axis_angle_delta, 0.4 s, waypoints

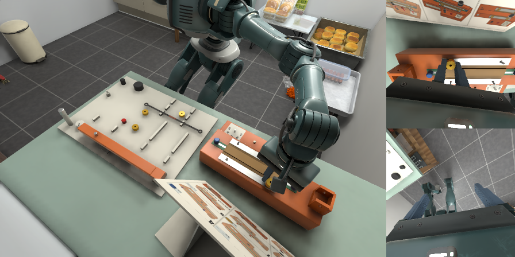R 357 -214 268, 0 0 -100, 0 -100 0, 110. L 357 698 86, 2 1 -100, 2 -100 -1, 20. Base. Camera 649 726 561, -41 -46 -79, -77 64 2

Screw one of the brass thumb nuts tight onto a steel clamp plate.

left position: 0.0 0.0 -0.3; gripper: 0.0
base: 0.0 0.0 0.0
